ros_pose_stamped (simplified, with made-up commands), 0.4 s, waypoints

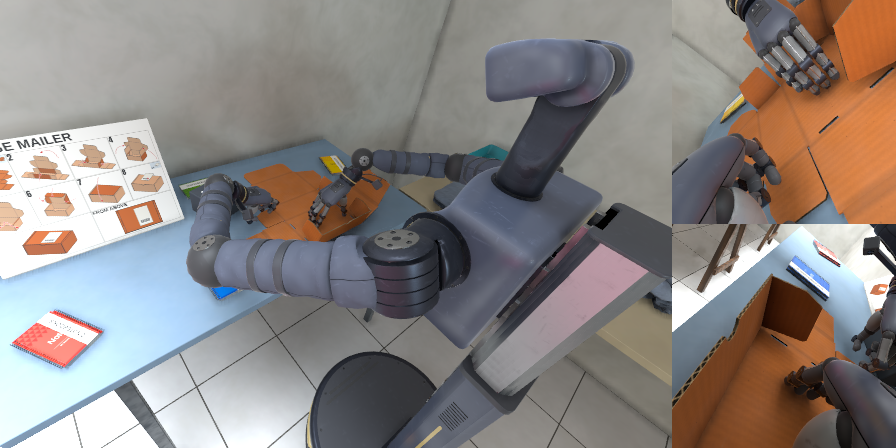R 507 -54 17, 0 0 -100, 4 100 0, 96, tips 15 -13 123, 21 106 124, 4 105 125, -13 107 121, -28 103 103. L 622 136 17, 15 -17 -97, -5 98 -18, 22, tips 17 -21 106, 17 -72 107, 6 -44 75, -10 -40 66, -22 -39 59. Base. Camera -71 521 703, 52 -55 -65, -62 -77 15
right_pose: {position: {x: 0.5065, y: -0.0538, z: 0.0168}, orientation: {x: 0.018, y: 1.000, z: 0.002, w: 0.000}}
right_gripper: {position: 0.0960}
right_thumb: {thumb_x: 0.0154, thumb_y: -0.0127, thumb_z: 0.1229}
right_index: {index_x: 0.0213, index_y: 0.1060, index_z: 0.1241}
right_middle: {middle_x: 0.0041, middle_y: 0.1054, middle_z: 0.1252}
right_ring: {ring_x: -0.0127, ring_y: 0.1070, ring_z: 0.1214}
right_little: {little_x: -0.0277, little_y: 0.1030, little_z: 0.1030}
left_pose: {position: {x: 0.6221, y: 0.1356, z: 0.0174}, orientation: {x: -0.031, y: 0.993, z: -0.086, w: 0.072}}
left_gripper: {position: 0.0219}
left_thumb: {thumb_x: 0.0165, thumb_y: -0.0210, thumb_z: 0.1061}
left_index: {index_x: 0.0166, index_y: -0.0721, index_z: 0.1074}
left_middle: {middle_x: 0.0065, middle_y: -0.0439, middle_z: 0.0746}
left_ring: {ring_x: -0.0100, ring_y: -0.0402, ring_z: 0.0660}
left_little: {little_x: -0.0216, little_y: -0.0393, little_z: 0.0595}
base: {forward: 0.0000, left: 0.0000, turn_left: 0.000}

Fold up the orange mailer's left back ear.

right_pose: {position: {x: 0.5062, y: -0.0548, z: -0.0050}, orientation: {x: 0.019, y: 1.000, z: -0.003, w: -0.003}}
right_thumb: {thumb_x: 0.0155, thumb_y: -0.0127, thumb_z: 0.1231}
right_middle: {middle_x: 0.0044, middle_y: 0.1073, middle_z: 0.1255}
right_ring: {ring_x: -0.0128, ring_y: 0.1066, ring_z: 0.1216}
right_little: {little_x: -0.0280, little_y: 0.1040, little_z: 0.1024}
left_pose: {position: {x: 0.6226, y: 0.1353, z: 0.0157}, orientation: {x: -0.032, y: 0.993, z: -0.086, w: 0.073}}
left_gripper: {position: 0.0226}
left_thumb: {thumb_x: 0.0165, thumb_y: -0.0208, thumb_z: 0.1061}
left_index: {index_x: 0.0165, index_y: -0.0722, index_z: 0.1074}
left_middle: {middle_x: 0.0065, middle_y: -0.0434, middle_z: 0.0743}
left_ring: {ring_x: -0.0101, ring_y: -0.0406, ring_z: 0.0661}
left_little: {little_x: -0.0213, little_y: -0.0389, little_z: 0.0595}
